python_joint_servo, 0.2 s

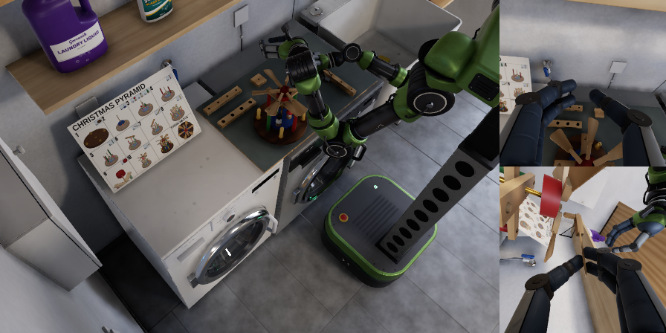R joints -28 10 97 44 -46 -70, 554 204 1095, 22 92 33, -49 -19 85, 0, tips 0 -6 145, 12 8 146, -12 9 146. L joints 30 23 133 67 -101 84, 590 330 1257, 91 0 -42, 0 -100 0, 17, tips 0 18 145, 12 -17 147, -12 -16 147. Torso joints 640. Base. Camera -117 1091 2198, 37 -36 -86, -68 -73 1
right.servo_j([-0.488, 0.169, 1.695, 0.775, -0.800, -1.215])
right.gripper.move(0.000)
right.move_thumb(0.000, -0.006, 0.145)
right.move_index(0.012, 0.008, 0.146)
right.move_middle(-0.012, 0.009, 0.146)
left.servo_j([0.531, 0.409, 2.329, 1.175, -1.760, 1.464])
left.gripper.move(0.017)
left.move_thumb(0.000, 0.018, 0.145)
left.move_index(0.012, -0.017, 0.147)
left.move_middle(-0.012, -0.016, 0.147)
torso.move(0.640)
base.move(0.000, 0.000, 0.000)

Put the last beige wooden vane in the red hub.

right.servo_j([-0.500, 0.152, 1.704, 0.772, -0.770, -1.186])
right.move_thumb(0.000, 0.009, 0.138)
right.move_index(0.012, -0.006, 0.139)
right.move_middle(-0.012, -0.004, 0.140)
